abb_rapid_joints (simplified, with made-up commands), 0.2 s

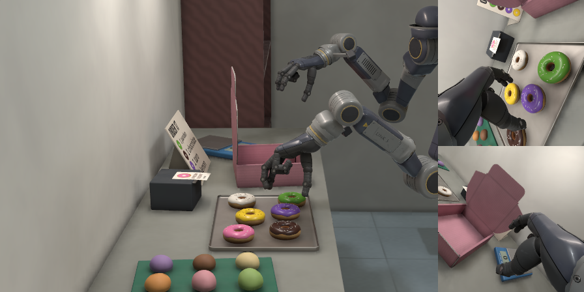R joints 73 45 -54 119 62 -71 -6, 491 -246 210, 42 18 -89, 81 37 46, 80, tips 15 -1 124, 24 94 126, 6 94 125, -10 40 66, -21 39 59. L joints 12 33 3 94 14 -85 -52, 580 287 80, 24 29 -93, -83 55 -4, 83, tips 15 2 124, 24 -96 126, 6 -96 125, -10 -40 66, -21 -39 60. Torso joints 522. Base. Camera 785 1883 618, -3 -97 -26, -100 4 -2
T_ROB_R: MoveAbsJ [72.6,45.1,-53.8,119.2,61.9,-71.4,-6.3], v10, fine, tool0;
T_ROB_R: g_MoveTo 79.9;
T_ROB_R: Set_thumb [15.0,-0.6,124.4];
T_ROB_R: Set_index [23.8,94.2,125.6];
T_ROB_R: Set_middle [6.1,94.4,125.3];
T_ROB_R: Set_ring [-10.2,40.1,65.7];
T_ROB_R: Set_little [-21.3,39.5,59.4];
T_ROB_L: MoveAbsJ [11.7,32.7,3.4,94.1,14.4,-85.3,-51.7], v10, fine, tool0;
T_ROB_L: g_MoveTo 82.7;
T_ROB_L: Set_thumb [14.8,2.1,124.4];
T_ROB_L: Set_index [23.8,-95.5,125.6];
T_ROB_L: Set_middle [5.9,-95.8,125.4];
T_ROB_L: Set_ring [-10.2,-40.4,65.7];
T_ROB_L: Set_little [-21.0,-39.2,59.7];
Set_torso [522.3];
Set_base [0.0,0.0,0.0];

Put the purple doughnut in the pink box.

T_ROB_R: g_MoveTo 80.1;
T_ROB_R: Set_thumb [15.0,-0.9,124.3];
T_ROB_R: Set_index [23.7,94.2,125.6];
T_ROB_R: Set_middle [7.0,94.7,125.3];
T_ROB_R: Set_ring [-10.3,40.1,65.7];
T_ROB_R: Set_little [-20.9,39.5,59.2];
T_ROB_L: MoveAbsJ [11.6,32.3,3.3,94.0,14.4,-84.9,-51.7], v10, fine, tool0;
T_ROB_L: Set_thumb [15.0,2.6,124.4];
T_ROB_L: Set_index [23.8,-96.2,125.6];
T_ROB_L: Set_middle [5.8,-96.0,125.3];
T_ROB_L: Set_ring [-10.2,-40.4,65.4];
T_ROB_L: Set_little [-20.6,-39.2,59.9];
Set_base [0.0,0.2,0.0];
